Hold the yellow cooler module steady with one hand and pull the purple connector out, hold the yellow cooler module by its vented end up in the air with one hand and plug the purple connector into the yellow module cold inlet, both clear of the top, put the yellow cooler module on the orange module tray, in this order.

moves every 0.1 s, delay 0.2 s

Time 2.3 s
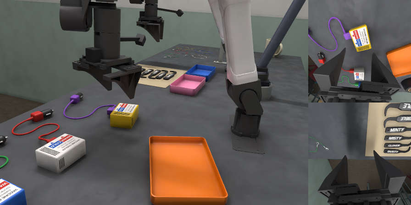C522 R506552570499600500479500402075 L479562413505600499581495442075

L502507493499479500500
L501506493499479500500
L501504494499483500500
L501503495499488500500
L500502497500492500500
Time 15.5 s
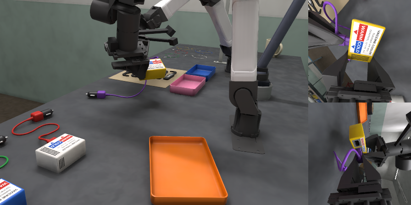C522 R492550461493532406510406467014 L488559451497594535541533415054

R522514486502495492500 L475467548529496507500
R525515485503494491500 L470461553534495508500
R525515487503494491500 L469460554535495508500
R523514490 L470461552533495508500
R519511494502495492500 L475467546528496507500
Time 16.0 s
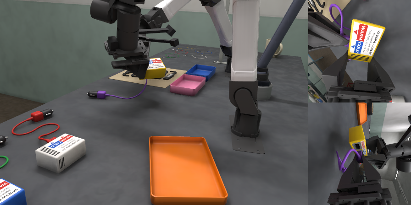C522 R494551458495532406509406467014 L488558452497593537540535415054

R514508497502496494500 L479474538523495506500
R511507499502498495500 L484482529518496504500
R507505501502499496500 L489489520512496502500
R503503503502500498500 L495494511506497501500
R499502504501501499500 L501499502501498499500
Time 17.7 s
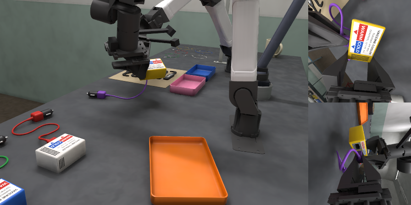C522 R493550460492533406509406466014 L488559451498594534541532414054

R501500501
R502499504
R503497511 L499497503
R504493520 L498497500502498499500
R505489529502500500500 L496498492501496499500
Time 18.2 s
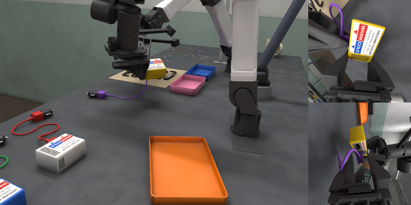C522 R493550460492533406509406466040 L488559451498594534541532415054

R506487536504500499500 L493499480500494498500
R506487542508501498500 L490500466499491497500
R506489547512502497500 L488500454498489496500
R506490548514503497500 L488500447497487496500
R507492546515503497500 L489500442496486496500
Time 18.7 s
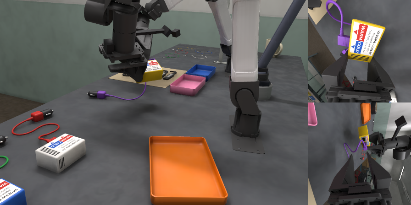C522 R494546476492541409507409459040 L485559442497594533550530418054

R506494539514502497500 L493499440496486495500
R505495529511502498500 L498499440496486495500
R503496518507501499500 L503500440496486495500
L507501440496486496500
R501499503 L512502439496486496500
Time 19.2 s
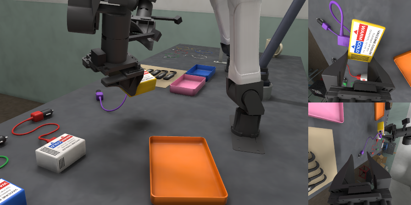C522 R496543494491559420501419441040 L482559414496597525569521431054

L518502439496486495500
L522502441496485495500
L527503445496485495500
L530505449496485495500
L533508453496485495500
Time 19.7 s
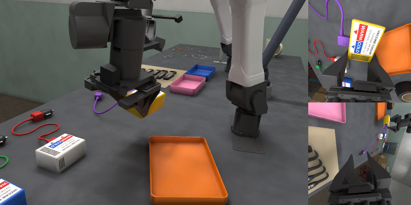C522 R497543495491560421501420440040 L490560386498598517585511449054

L535511457496486495500
L535513461496487495500
L533515466496488496500
L532516472497489497500
L528515478498491497500
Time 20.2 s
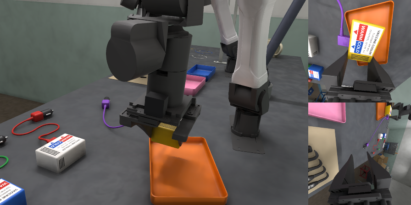C522 R497543495491560421501420440040 L505565365502600510595501470054

L521511485499494498500
L513507491499496499500
hold
L503502499
hold
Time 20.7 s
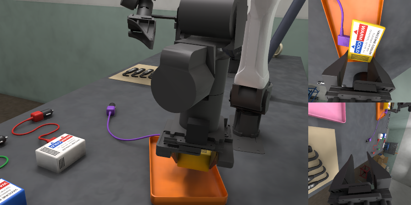C522 R497543495491560421501420440040 L515570357504600507598497482054

hold
L498502503500501499500
L495505506
L493511509500501499500
L493515510
L495517507
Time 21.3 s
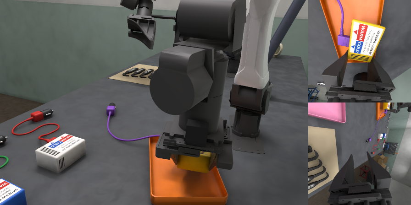C522 R497543495491560421501420440040 L515571358505600506598497481054

L498517503
L499513501
L500508501
L500505501
hold
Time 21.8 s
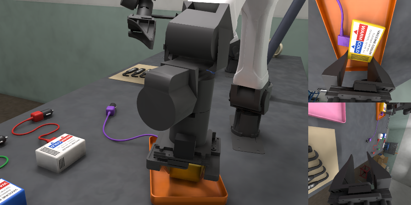C522 R497543495491560421501420440040 L513578360505600506598496480054

hold
L500504500500500500518
hold
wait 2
L499499500
L499493500
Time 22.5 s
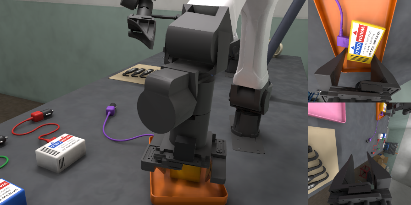C522 R497543495491560421501420440040 L513579360505600506598496480072

L499484500
L499475500
L500467501
L500459500
L501458499
L501465500
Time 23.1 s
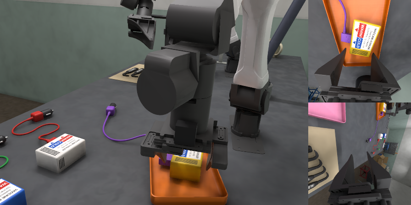C522 R497543495491560421501420440040 L513571360505600506598496480072

L501476501
hold
hold
hold
hold
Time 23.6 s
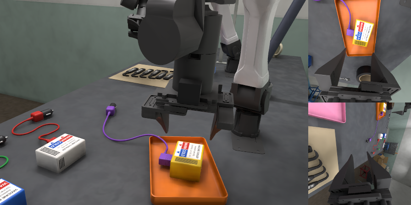C522 R497543495491560421501420440040 L513557360505600506598496480072

hold
hold
hold
hold
hold
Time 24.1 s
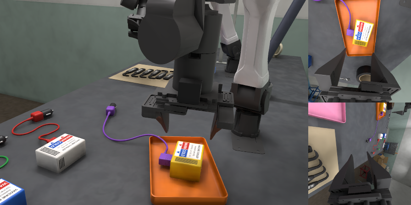C522 R497543495491560421501420440040 L513557360505600506598496480072

hold
hold
hold
hold
hold
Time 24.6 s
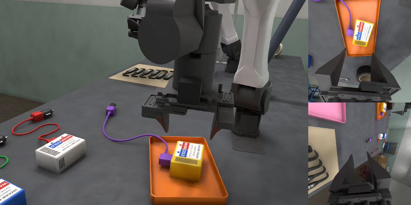C522 R497543495491560421501420440040 L513557360505600506598496480072

done
